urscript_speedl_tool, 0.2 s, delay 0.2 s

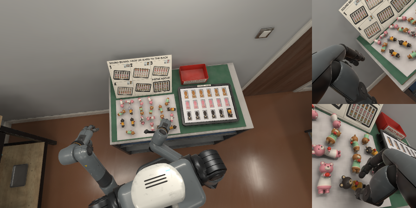R 39 1161 276, 0 100 0, 39 0 92, 11, tips 17 27 123, 25 65 124, 6 44 74, -13 40 66. L -361 982 163, 1 100 0, -6 0 -100, 96, tips 17 13 122, 29 -106 123, 6 -107 125, -18 -107 121. Base. Camera 2093, -1 93 36, 100 1 0

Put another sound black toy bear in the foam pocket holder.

speedl(in_tool([0.001, -0.001, 0.023, 0.00, 0.00, 0.00]), a=5) # right
rq_move(243) # right
set_thumb([-0.001, 0.016, -0.001]) # right
set_index([0.000, -0.007, -0.003]) # right
set_middle([0.000, 0.000, 0.000]) # right
set_ring([0.000, 0.000, 0.000]) # right
speedl(in_tool([0.000, 0.000, 0.000, 0.00, 0.00, 0.00]), a=5) # left
rq_move(0) # left
set_thumb([0.000, 0.000, 0.000]) # left
set_index([0.000, 0.000, 0.000]) # left
set_middle([0.000, 0.000, 0.000]) # left
set_ring([0.000, 0.000, 0.000]) # left
set_base([0.000, 0.000, 0.00])
